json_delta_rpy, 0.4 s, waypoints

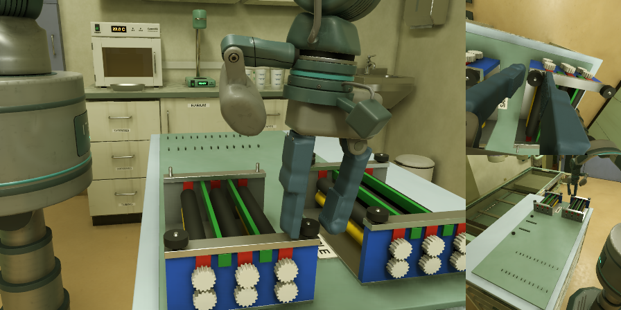R 455 -572 114, -10 1 -100, -99 10 10, 30. Base. Camera 296 -905 296, 24 93 -28, 97 -25 1

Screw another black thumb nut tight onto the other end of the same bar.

{"arm": {"position": {"x": 1.9, "y": -8.7, "z": -2.0}, "rotation": {"roll": -0.1, "pitch": 0.1, "yaw": 33.6}, "grip": 0.01}, "base": {"forward": 0.6, "left": -0.6, "turn_left": 0.0}}
